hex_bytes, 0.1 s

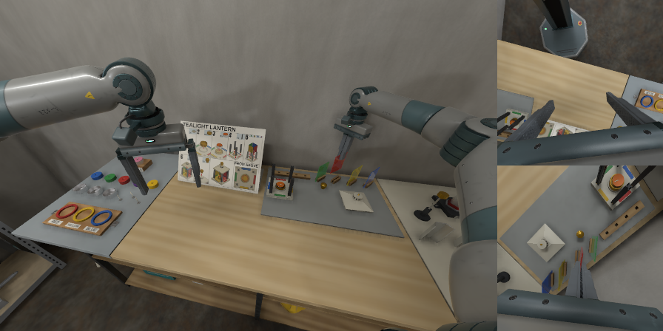R 420 450 637, 1 100 -2, -49 2 87, 2. L -209 331 333, 0 100 0, -98 0 -21, 128. Base. Camera 613, 0 62 78, 100 0 0

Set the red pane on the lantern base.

8EF8527697F07FD8BFFFF800800800800800800000800800800
